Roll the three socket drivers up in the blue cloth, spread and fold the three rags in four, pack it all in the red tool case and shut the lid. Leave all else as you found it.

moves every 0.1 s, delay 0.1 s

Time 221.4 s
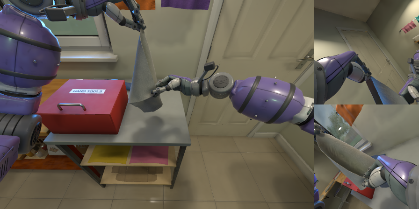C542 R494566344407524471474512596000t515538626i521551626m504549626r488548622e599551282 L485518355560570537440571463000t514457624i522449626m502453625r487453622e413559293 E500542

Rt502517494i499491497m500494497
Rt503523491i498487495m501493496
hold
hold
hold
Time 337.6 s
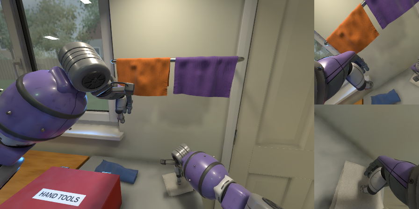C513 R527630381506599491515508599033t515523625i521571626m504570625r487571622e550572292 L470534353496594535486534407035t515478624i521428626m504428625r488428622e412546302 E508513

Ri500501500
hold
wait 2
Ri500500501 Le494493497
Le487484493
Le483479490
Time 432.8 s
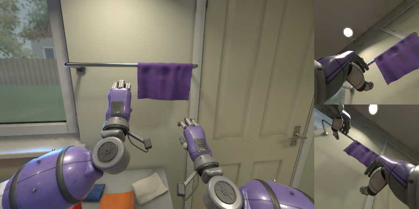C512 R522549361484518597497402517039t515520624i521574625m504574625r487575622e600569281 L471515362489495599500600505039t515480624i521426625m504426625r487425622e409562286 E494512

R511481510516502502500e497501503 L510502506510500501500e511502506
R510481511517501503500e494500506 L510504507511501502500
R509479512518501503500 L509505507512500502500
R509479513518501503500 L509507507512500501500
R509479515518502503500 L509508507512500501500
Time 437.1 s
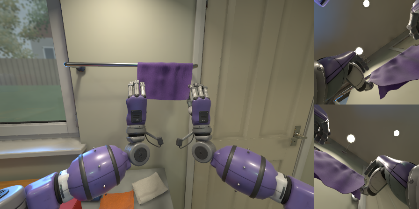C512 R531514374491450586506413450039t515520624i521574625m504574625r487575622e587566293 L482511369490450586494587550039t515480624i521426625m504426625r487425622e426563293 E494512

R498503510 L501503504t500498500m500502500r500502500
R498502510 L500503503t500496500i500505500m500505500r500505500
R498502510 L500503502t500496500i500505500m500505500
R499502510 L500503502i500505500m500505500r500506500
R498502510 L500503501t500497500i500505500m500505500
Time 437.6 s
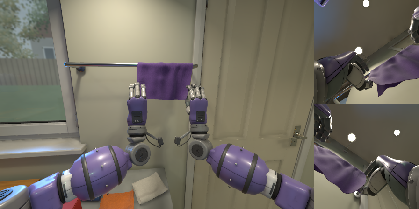C512 R531515380491450586506413450039t515520624i521574625m504574625r487575622e584566295 L482513371491450586494587550029t515475624i521431625m504431625r487432622e427563294 E494512

R498502509 L500502501t500497500i500505500m500505500r500505500
R498502509 L500502502t500497500i500505500m500505500
R499502509 L500503502t500496500i500505500m500505500r500505500
R499501506 L500503501t500496500i500505500m500505500r500506500
L499503501t500496500i500505500m500505500r500506500
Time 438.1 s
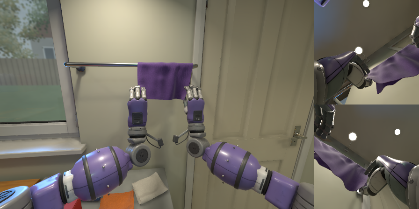C512 R530516384491450586506413450039t515520624i521574625m504574625r487575622e580566297 L482514371490450586494587550017t515471624i521439625m504438625r487439622e428563294 E494512

L500503502t500496500i500505500m500505500r500506500
Lt500496500i500505500m500505500r500506500
L500502501t499496500i500505500m500505500r500506500
L499502501t499496500i500506500m500505500r500506499
Lt500496500i500506499m500506500r500505499
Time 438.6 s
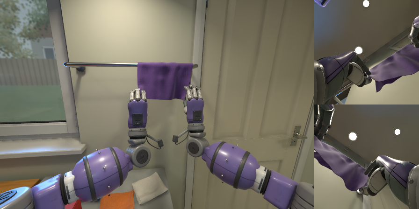C512 R530516384491450586506413450039t515520624i521574625m504574625r487575622e579566298 L482515372491450586494587550004t515465624i521446626m504446626r487449622e428564294 E494512

Lt500495500i500506498m500506499
Lt500495500m500505500
Lt500494500i500504499
Lt501493498i499503499m501502499
Lt502485495i499509497m501505497
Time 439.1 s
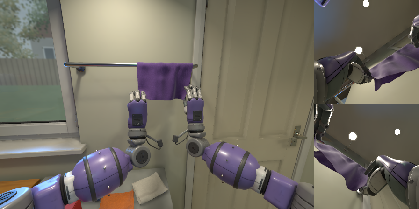C512 R530516384491450586506413450039t515520624i521574625m504574625r487575622e579566298 L482515372491450586494587550000t514463626i522449626m503451627r487453621e428564294 E494512

Lt503478492i498513495m501508496
Lt503476491i498513495
Lt503476491
hold
hold
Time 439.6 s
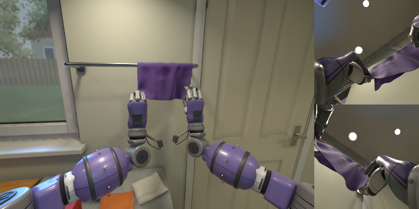C512 R530516384491450586505413450039t515520624i521574625m504574625r487575622e579566298 L482515372491450586494587550000t513463625i519450626m504453626r487453621e428564294 E494512

hold
R500501500
R500505500
R500510501
R500514501e499501500
R500514501e498502500
R500511501
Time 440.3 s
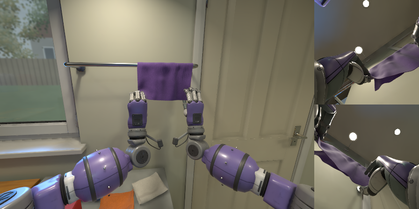C512 R530519385491450586505413450039t515520624i521574625m504574625r487575622e579567298 L482515372491450586494587550000t513463625i518449626m504453626r487453621e428564294 E494512

R500508501
R499504501
R498502501
R497501501
R498500501
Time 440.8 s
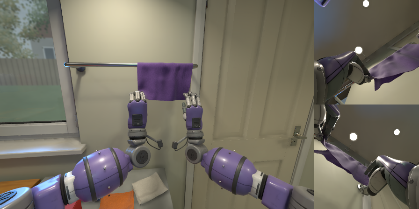C512 R529523385491450586506413450039t515520624i521574625m504574625r487575622e578568298 L482516372491450586494587550000t513463625i518449626m504453626r487453621e428564294 E494512

hold
hold
hold
hold
hold
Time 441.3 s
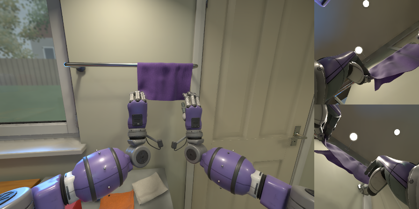C512 R529523385491450586506413450039t515520624i521574625m504574625r487575622e577568298 L482516372491450586494587550000t513463625i518449626m504453626r487453621e428564294 E494512

hold
hold
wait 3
R500496500
R500491501
R500487501
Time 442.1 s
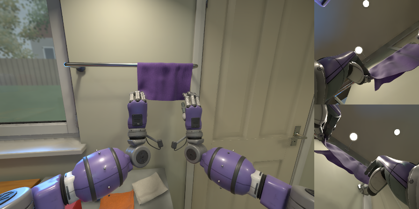C512 R529523385491450586505413450039t515520624i521574625m504574625r487575622e577568298 L482516372491450586494587550000t513463625i518449626m504453626r487453621e428564294 E494512

R501486501
R501487501
R501490501
hold
hold
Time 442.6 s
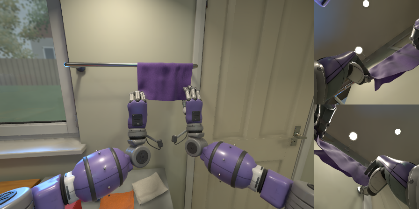C512 R529516386491450586505413450039t515520624i521574625m504574625r487575622e578566299 L482516372491450586494587550000t513463625i518449626m504453626r487453621e428564294 E494512

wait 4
Rt500501500m500499500r500497500
R500501500t501505500i500498500m500498500r500494500
R500502500t500502500i500499500r500498500
R500503500t500504500i500496500m500495500r500495500
R500503500t500504500i500496500m500495500
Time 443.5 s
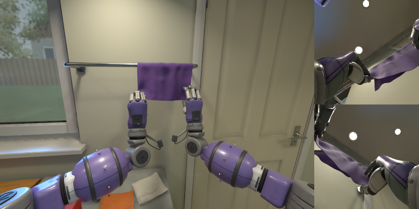C512 R529516386491450586505413450035t515523624i521573625m504573625r487570622e578566299 L482516372491450586494587550000t513463625i518449626m504453626r487453621e428564294 E494512

R500503500m500495500r500495500
Rt500504500i500496500m500495500r500496500
R499502501t500503500i500496500m500495500r500495500
R500503501t500503500i500496500m500495500
R500503500t500504500i500496500m500495500r500495500
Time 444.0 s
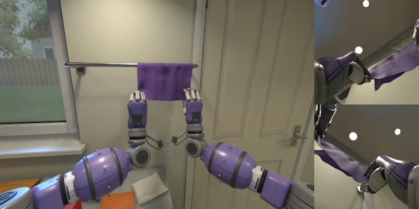C512 R529518386491450586506413450023t515528624i521567625m504565625r487564622e578566299 L482516372491450586494587550000t513463625i518449626m504453626r487453621e428564294 E494512

R500502500t500504500i500496500m500495500r500494500
R500502500t500504500i500496500m500495500r500494500
R500503501t500504500i500496500m500494500r500494500
Rt500504500i500496500m500494500r500494500
R500502501t500504500i500496500m500494500r500494500
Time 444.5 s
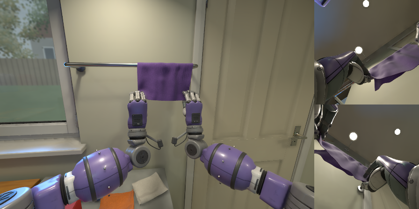C512 R529519386491450586505413450011t515533624i521561625m504557626r487556622e577567299 L482516372491450586494587550000t513463625i518449626m504453626r487453621e428564294 E494512

Rt500504500i500496500m500494499r500494500
Rt499504500i500496500m500494499r500495500
Rt499504500i500495500m500495500
Rt500505500i500495500
R500501500t500506500i500495500
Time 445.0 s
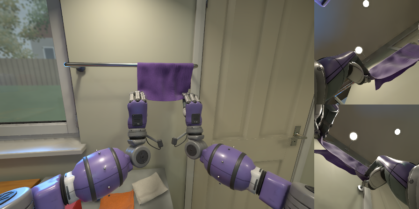C512 R529520387491450586505413450000t515538625i521555625m504549626r487548622e577567299 L482516372491450586494587550000t513463625i518449626m504453626r487453621e428564294 E494512

Rt500508499i500494499
Rt500504499i500493499
Rt501511497m501495498
Rt502519493i499490496m501493496
Rt502526490i499488495m501491495
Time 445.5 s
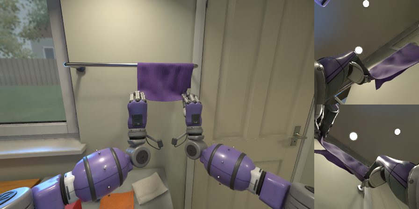C512 R529520387491450586505413450000t515537626i521551626m504550627r487547622e577567299 L482516372491450586494587550000t513463625i518449626m504453626r487453621e428564294 E494512

R500498497497500500500 L500499499497500499500
R501495493492500499500 L500498498492500499500
R503493489488500498500 L499496496488500499500
R503491486486500498500 L499495495486500498500
R502491486484500498500e525493486 L499495495484500498500e488497496
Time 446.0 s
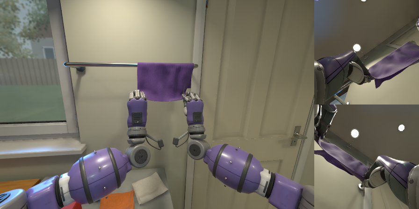C512 R529518384490459591505409459000t515537626i523549625m504549627r487547622e583567296 L482515372490459591495591541000t513463625i518449626m504453626r487453621e425565293 E494512

R501491487484500498500e523490488 L500495495484500498500e489495497
R501491488483500498500 L499494495483500498500
R501493489483500498500 L499496496483500498500
R502491490483500498500 L499494496483500498500
R501493492483500498500 L499495497483500498500
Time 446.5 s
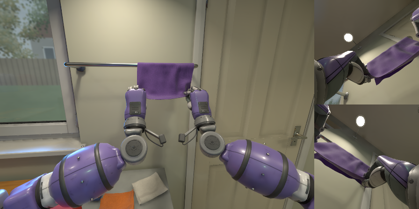C512 R530515378489487599502401487000t515537626i523549625m504549627r487547622e594562290 L481514370489487599499599512000t513463625i518449626m504453626r487453621e420563291 E494512

R501493493482500498500 L500495497482500498500e498486502
R501494494481500498500 L500495496481500498500
R501494494481500498500 L500494496481500498500
R501494495480500498500 L499495497480500498500
R501494495480500498500e504471499 L499495498481500498500
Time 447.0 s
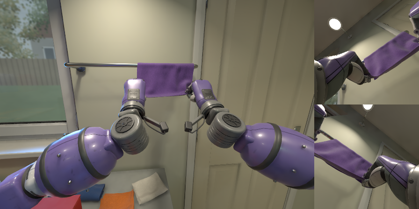C512 R531513374490519598498402519000t515537626i523549625m504549627r487547622e599552287 L481512368489520597502598480000t513463625i518449626m504453626r487453621e420557293 E494512

R500495496481500498500 L499495498482500497500e506480505
R500495497483500498500 L500496498484500498500e506480504
R500495497485499498500 L500495498485500498500
R500497498487499498500 L499498499487500498500
R500498499490500499500 L500498499490500499500
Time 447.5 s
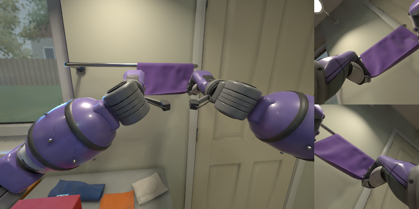C512 R531511372491549587495413549000t515537626i523549625m504549627r487547622e599539287 L481511366490549587505587451000t513463625i518449626m504453626r487453621e423547295 E494512

R500498499494500500500 L500498499494500500500
R500499500497500500500
hold
hold
hold
